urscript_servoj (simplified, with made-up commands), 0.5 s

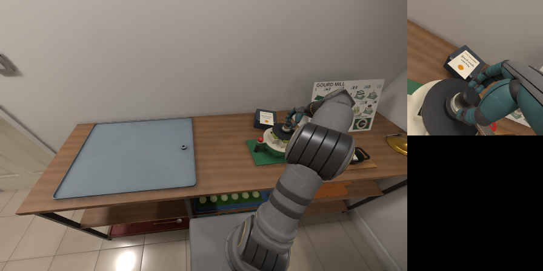R joints 31 23 -18 83 40 54 -45, 478 -289 204, 1 19 -98, 96 -26 -4, 37, tips 13 15 105, 20 64 106, 5 66 105. Torso joints 490. Base. Head -6 47. Camera 19 150 662, 68 -7 -73, -10 -99 0
servoj([0.5381, 0.3999, -0.3168, 1.4543, 0.7022, 0.9475, -0.7918])
rq_move(138)
set_thumb([0.013, 0.015, 0.105])
set_index([0.020, 0.064, 0.106])
set_middle([0.005, 0.066, 0.105])
set_torso([0.490])
set_base([0.000, 0.000, 0.0000])
set_head([-0.1008, 0.8204])

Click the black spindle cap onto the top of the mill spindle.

servoj([0.5188, 0.2141, -0.3503, 1.5058, 0.6094, 1.0592, -0.7195])
rq_move(60)
set_thumb([0.013, 0.000, 0.105])
set_index([0.020, 0.079, 0.106])
set_middle([0.005, 0.079, 0.106])
set_head([-0.1033, 0.8198])
